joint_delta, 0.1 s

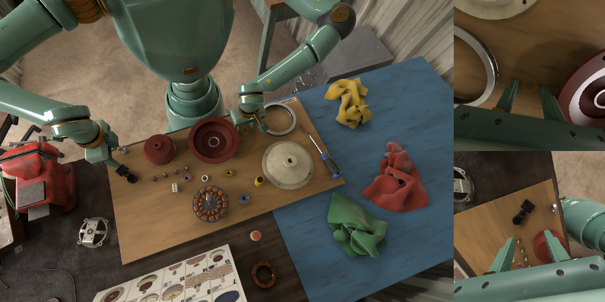R joints 88 68 -85 119 118 -106 0, 421 -316 160, -1 0 -100, -99 10 1, 53. L joints 94 31 -116 111 96 -77 106, 409 128 38, 0 0 -100, 0 -100 0, 42. Torso joints 292. Base. Camera 770 -78 801, -36 13 -93, 34 94 0

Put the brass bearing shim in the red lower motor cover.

L485497499488487509494500 B500500500
